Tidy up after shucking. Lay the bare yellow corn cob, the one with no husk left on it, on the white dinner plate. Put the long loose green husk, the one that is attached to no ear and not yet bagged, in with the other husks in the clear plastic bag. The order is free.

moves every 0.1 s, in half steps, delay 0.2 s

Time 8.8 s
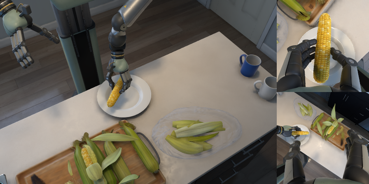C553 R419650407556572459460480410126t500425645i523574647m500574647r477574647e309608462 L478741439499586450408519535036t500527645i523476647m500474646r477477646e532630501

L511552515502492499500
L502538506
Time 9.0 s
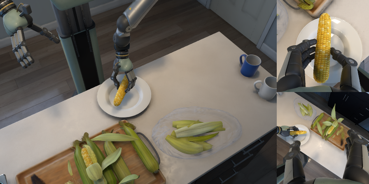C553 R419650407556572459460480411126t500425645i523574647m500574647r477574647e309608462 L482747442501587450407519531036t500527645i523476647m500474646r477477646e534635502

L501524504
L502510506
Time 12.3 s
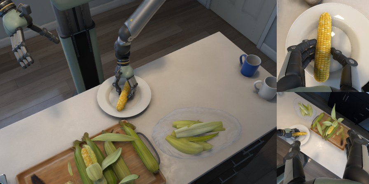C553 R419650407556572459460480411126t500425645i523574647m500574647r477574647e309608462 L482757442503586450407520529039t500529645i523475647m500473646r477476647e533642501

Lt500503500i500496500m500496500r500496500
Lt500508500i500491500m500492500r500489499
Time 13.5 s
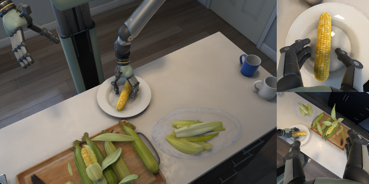C553 R419650407556572459460480411126t500425645i523574647m500574647r477574647e309608462 L482755443503586450407520529069t500544645i523458647m500457647r477457647e533641501

L499442536
L499432540
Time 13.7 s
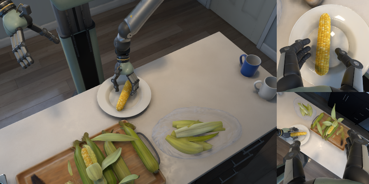C553 R419650407556572459460480411126t500425645i523574647m500574647r477574647e309608462 L482751446503586450407520529069t500544645i523458647m500457647r477457647e535638502

L499434540
L498446532
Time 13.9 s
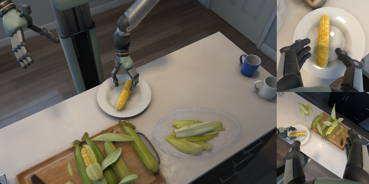C553 R419650407556572459460480410126t500425645i523574647m500574647r477574647e309608462 L482743450503586449407520530069t500544645i523458647m500457647r477457647e536632505

L499462523
hold
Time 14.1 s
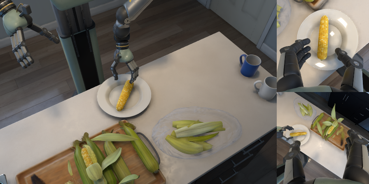C553 R419650407556572459460480411126t500425645i523574647m500574647r477574647e309608462 L482737454503586449407520530069t500544645i523458647m500457647r477457647e537628507

L499496504
hold
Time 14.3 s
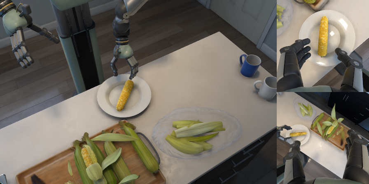C553 R419650407556572459460480411126t500425645i523574647m500574647r477574647e309608462 L482735455503586450407520530069t500544645i523458647m500457647r477457647e537626507

hold
L500496494499492504500t500501500i500499500m500499500r500499500
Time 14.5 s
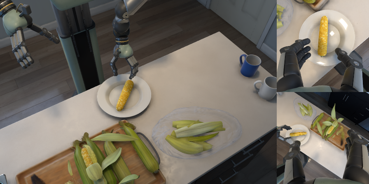C553 R419650407556572459460480411126t500425645i523574647m500574647r477574647e309608462 L482735455503586450407520530069t500544645i523458647m500457647r477457647e537626507

L499492484501486508500
L495490474499480511500
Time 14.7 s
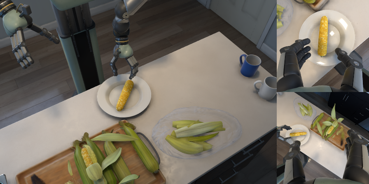C553 R419650407556572459460480411126t500425645i523574647m500574647r477574647e309608462 L482735453503586450405518526070t500545645i523457647m500457647r477457647e537626507

L495486466498476511500i500499500m500499500
L495484460498472513500
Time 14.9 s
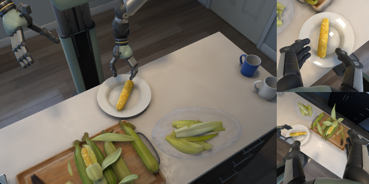C553 R419650407556572459460480411126t500425645i523574647m500574647r477574647e309608462 L481734451503586450403515520070t500545645i523457647m500457647r477457647e536626506

L495482453499470515500
L494482451499468515500e482498483
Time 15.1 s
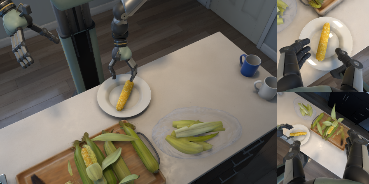C553 R419650407556572459460480411126t500425645i523574647m500574647r477574647e309608462 L480732445504586450401509507071t500545645i523457647m500457647r477457647e535626505

L494480451499468515500e479498482
L492480452499468515500e482502483
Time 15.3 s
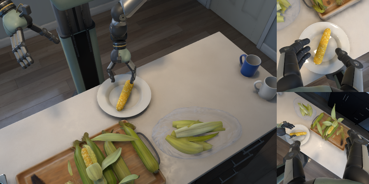C553 R419650407556572459460480411126t500425645i523574647m500574647r477574647e309607462 L480730439505587450400503495071t500545645i523457647m500456647r477457647e533626503

L494480451497468516500e482506483
L494482451497470516500
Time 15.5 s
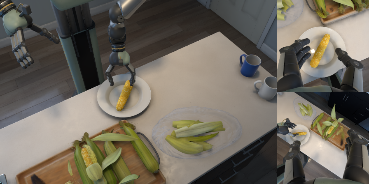C553 R419650407556572459460480411126t500425645i523574647m500574647r477574647e309607462 L479728435506587450401498486071t500545645i523457647m500456647r477457647e531626501

L494482451497470516500
L492482452499468515500
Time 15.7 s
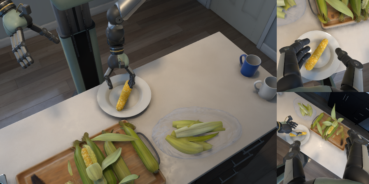C553 R419650407556572459460480411126t500425645i523574647m500574647r477574647e309607462 L479727429506587450404492474071t500545645i523457647m500456647r477457647e529627499

L494480451499468515500
L494480451497468516500
